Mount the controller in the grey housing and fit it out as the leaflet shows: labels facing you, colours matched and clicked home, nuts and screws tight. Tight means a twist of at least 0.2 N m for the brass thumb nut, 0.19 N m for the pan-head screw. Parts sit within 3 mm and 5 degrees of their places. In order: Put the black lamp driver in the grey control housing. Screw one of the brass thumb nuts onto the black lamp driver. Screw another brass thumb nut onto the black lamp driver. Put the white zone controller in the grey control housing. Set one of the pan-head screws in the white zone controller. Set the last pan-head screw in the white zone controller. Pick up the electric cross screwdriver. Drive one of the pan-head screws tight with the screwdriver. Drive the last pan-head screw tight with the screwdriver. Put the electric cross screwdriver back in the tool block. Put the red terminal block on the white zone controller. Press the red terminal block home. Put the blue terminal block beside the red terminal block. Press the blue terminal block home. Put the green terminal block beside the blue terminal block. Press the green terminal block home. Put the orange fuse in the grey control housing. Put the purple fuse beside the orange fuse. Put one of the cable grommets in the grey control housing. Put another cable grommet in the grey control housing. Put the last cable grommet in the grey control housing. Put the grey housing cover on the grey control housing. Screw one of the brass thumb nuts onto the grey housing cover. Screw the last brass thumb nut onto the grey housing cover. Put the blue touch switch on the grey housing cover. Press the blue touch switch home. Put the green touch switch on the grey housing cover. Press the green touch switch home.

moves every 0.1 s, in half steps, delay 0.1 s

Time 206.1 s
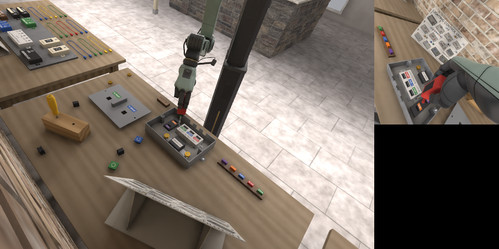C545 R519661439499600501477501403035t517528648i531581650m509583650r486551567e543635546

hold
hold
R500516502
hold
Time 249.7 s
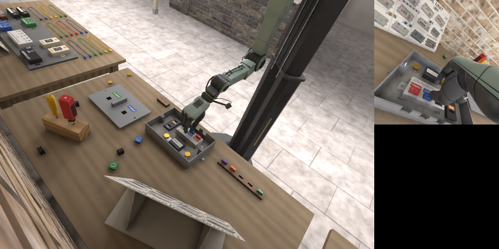C545 R530691426490599491423486438010t519536648i521577650m508552589r487548580e613636520

R500520502
R498524500
Rt500497501
hold
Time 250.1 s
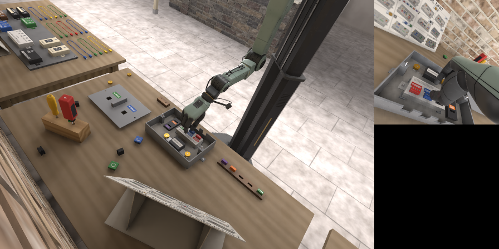C545 R531692427490599491423486437008t519537648i521577650m508552589r487548580e613636519

R498512500
R498502500t501497502
R498494500
R500488500
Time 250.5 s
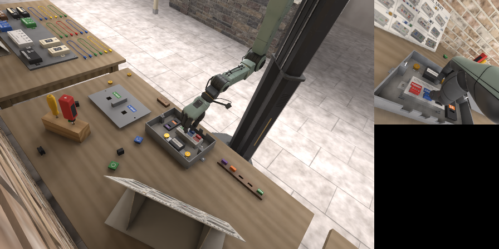C545 R530691427490599492423487437010t520536649i521577650m508552589r487548580e612636519

R502488502t500499500
Rt500501499
R500500500
hold
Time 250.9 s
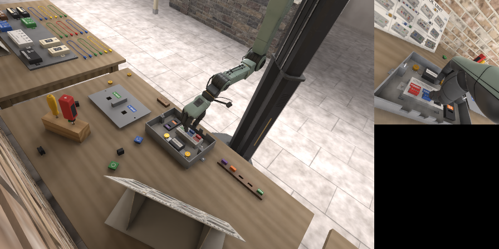C545 R531690427490599491423486438011t520535649i521577650m508552589r487548580e613636520

hold
hold
R518476486t500499500i500501500
R540456469
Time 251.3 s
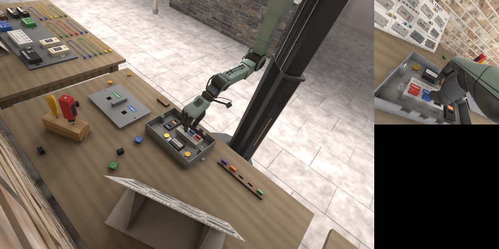C545 R531689426490599492423487438010t520535649i521577650m508552589r487548580e613636520

R561462450
R576480435502500498500
R583492427
R583498429
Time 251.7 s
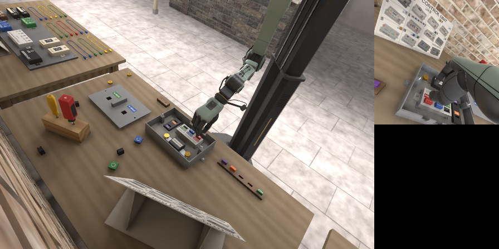C545 R545682414490599492423487438012t520534649i521578650m508552590r487548580e612636518

R584500431502498498500
R584500431
R585500429501500496500
R583500429
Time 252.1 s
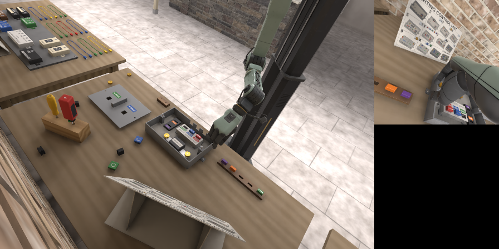C545 R564682398490599493423488437012t520534649i521578650m508552590r487548580e611636510

R583500429502498498500
R584500431
R586498431
R584500431501498496500
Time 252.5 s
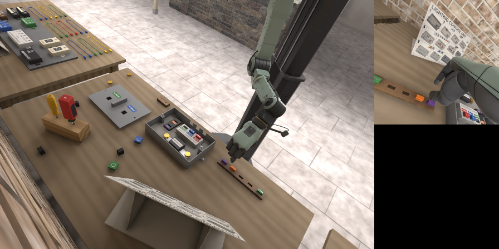C545 R583682382491599494423489437012t520534649i521578650m508552590r487548580e612633496

R584502431
R583506429
R580516432500500498500
R573528440
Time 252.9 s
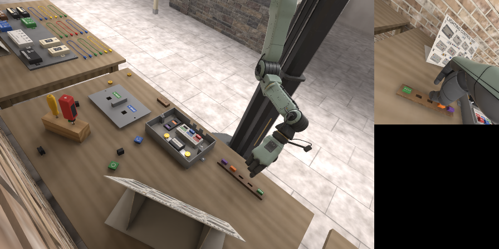C545 R601684367493600495423491437012t520534649i521578650m508552590r487548580e617628480

R551540459
R528542478500498498500
R511528494
R500508500500500498500
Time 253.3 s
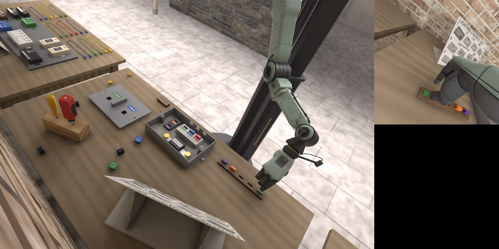C545 R611692358493600495423492436012t520534649i521578650m508552590r487548580e622621468

hold
hold
hold
hold
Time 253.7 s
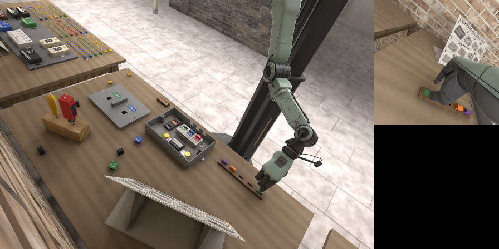C545 R611692359494600495423492436012t520534649i521578650m508552590r487548580e622621468

hold
R500518502
R500536502
R500538500500498500500
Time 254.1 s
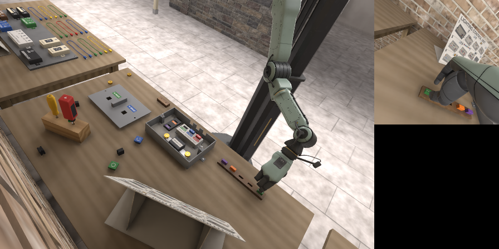C545 R611695359494600495423492436012t520534649i521578650m508552590r487548580e622621467

R500532500
R500526502
R500518502
R500508500
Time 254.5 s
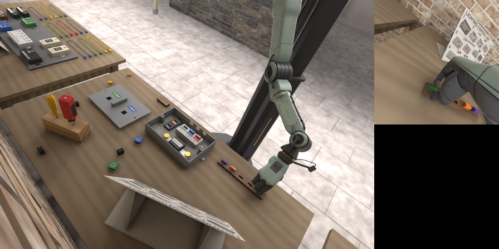C545 R611702359494600495424492436012t520534649i521578650m508552590r487548580e622620465

R500502500
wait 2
Rt499504500i500496500
Rt499505500i500494500
Rt500505500i501494500
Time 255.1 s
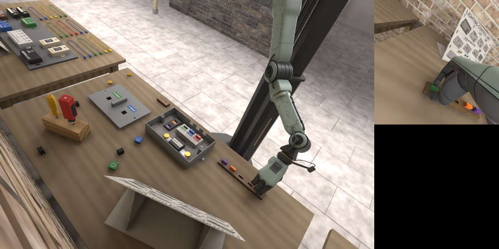C545 R611702359494600495424492436011t520535649i521577650m508552589r487548580e622619465

Rt500505500i501494500
Rt500505500i501494500
Rt500502500i500494500
Rt501505498i501494498m500500499r500500499
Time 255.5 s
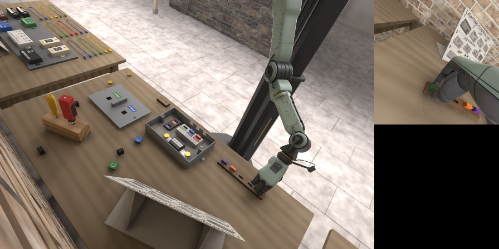C545 R611702359494600495424492436003t519540649i522570651m508552589r487548580e622619465

Rt502511496i502489495m500500496r500500497
Rt502517495i503486494r500500496
Rm500500496
Rm500500496r500500496
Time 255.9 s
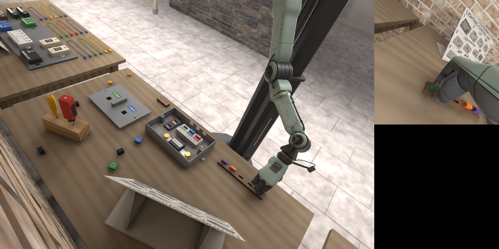C545 R611702359494600495424492436001t520540649i522568650m508552586r487548577e622619465

Rm500500496
Rm500500496r500500497
Rm500500496r500501497
hold
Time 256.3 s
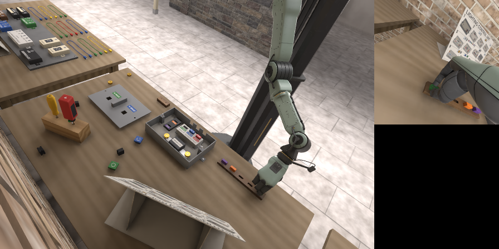C545 R611702359494600495424492436001t520540649i523568650m508552582r487548573e622619465

R500480500m500500497r500501497
R500446500
R491426508t502516495m500501497r500501497
R478424521
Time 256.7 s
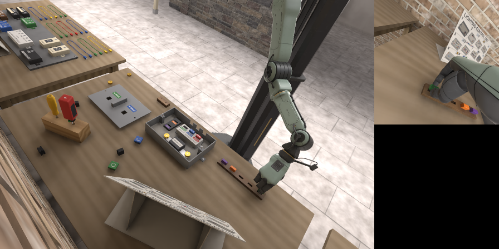C545 R611697358494600495424492436000t519541649i523568650m508553578r487550570e622621467

R466430532
R445450548r500502499
R428470564502502500500
R420486574
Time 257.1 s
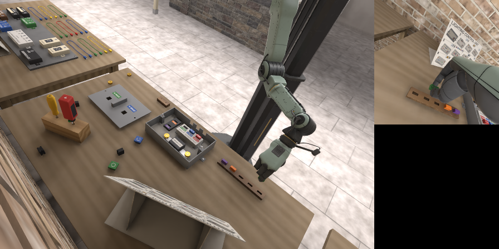C545 R604682365494600495424492436001t519541649i523568650m508554576r487551568e618627477

R418494577
R418500577
R420502574
R420502574
